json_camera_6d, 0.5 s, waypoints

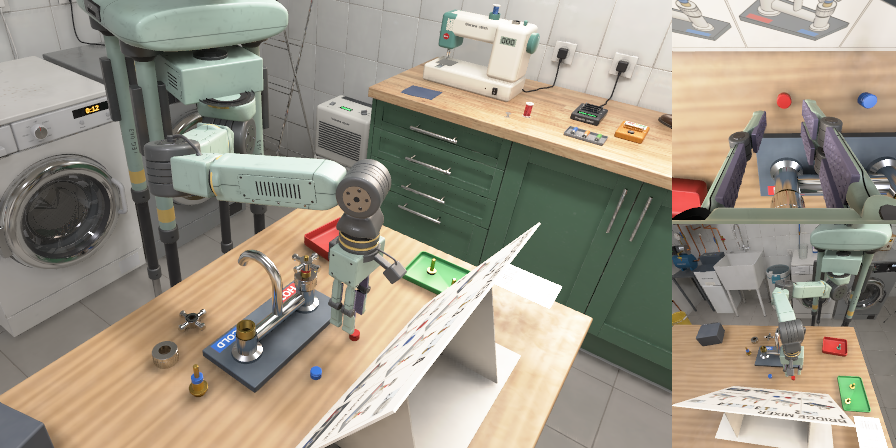R 27 152 892, -6 83 55, -60 41 -68, 39. Base. Camera 681, 6 -82 -56
{"arm": {"position": [0.027, 0.152, 0.892], "rotation": [0.797, 0.372, -0.476, -0.602, 0.414, -0.683], "gripper": 0.039}, "base": [0.000, 0.000, 0.000]}

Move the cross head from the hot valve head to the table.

{"arm": {"position": [-0.007, 0.057, 0.862], "rotation": [0.738, 0.409, -0.536, -0.672, 0.374, -0.640], "gripper": 0.070}, "base": [0.000, 0.000, 0.000]}
